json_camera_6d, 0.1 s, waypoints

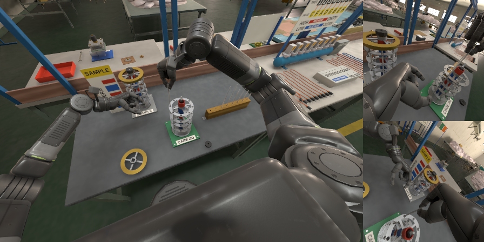R -57 -150 504, -5 55 84, -83 -49 27, 0, tips 16 37 125, 17 52 126, 6 44 66, -10 42 59, -22 40 53. L -196 -66 586, 81 44 40, -15 81 -57, 29, tips 15 -16 125, 15 -76 125, 6 -44 74, -10 -40 66, -21 -39 60. Base. Head -21 54. Camera 685, 0 -57 -82
{"right": {"position": [-0.057, -0.150, 0.504], "rotation": [-0.557, 0.679, -0.477, -0.829, -0.490, 0.271], "gripper": 0.000, "thumb": [0.016, 0.037, 0.125], "index": [0.017, 0.052, 0.126], "middle": [0.006, 0.044, 0.066], "ring": [-0.010, 0.042, 0.059], "little": [-0.022, 0.040, 0.053]}, "left": {"position": [-0.196, -0.066, 0.586], "rotation": [0.573, -0.395, -0.718, -0.153, 0.809, -0.568], "gripper": 0.029, "thumb": [0.015, -0.016, 0.125], "index": [0.015, -0.076, 0.125], "middle": [0.006, -0.044, 0.074], "ring": [-0.010, -0.040, 0.066], "little": [-0.021, -0.039, 0.060]}, "base": [0.000, 0.000, 0.000], "head": [-0.367, 0.949]}

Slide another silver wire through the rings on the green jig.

{"right": {"position": [-0.056, -0.137, 0.523], "rotation": [-0.559, 0.679, -0.477, -0.828, -0.491, 0.271], "gripper": 0.001, "thumb": [0.017, 0.043, 0.123], "index": [0.018, 0.047, 0.124], "middle": [0.006, 0.044, 0.066], "ring": [-0.010, 0.041, 0.060], "little": [-0.021, 0.040, 0.054]}, "left": {"position": [-0.196, -0.066, 0.586], "rotation": [0.574, -0.395, -0.717, -0.153, 0.809, -0.568], "gripper": 0.029, "thumb": [0.015, -0.016, 0.125], "index": [0.015, -0.076, 0.125], "middle": [0.006, -0.044, 0.074], "ring": [-0.010, -0.040, 0.065], "little": [-0.022, -0.040, 0.059]}, "base": [0.000, 0.000, 0.000], "head": [-0.353, 0.946]}
